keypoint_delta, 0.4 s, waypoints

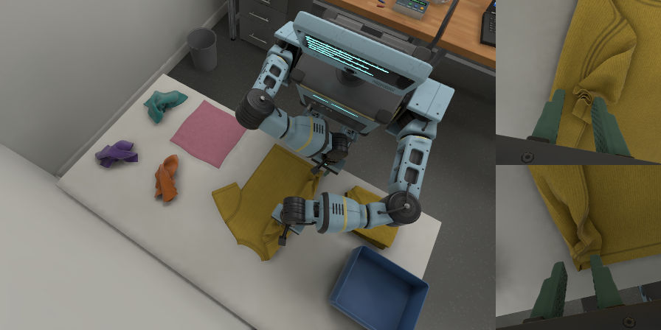R 304 1039 446, 0 100 0, -82 0 57, 27. L 145 1039 227, 0 100 1, -83 -1 56, 31. Base. Camera 1898, 1 91 41, 100 -1 0

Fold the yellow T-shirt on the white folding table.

R500525496502500501502500501 L501530495506501497499500502 B500500500
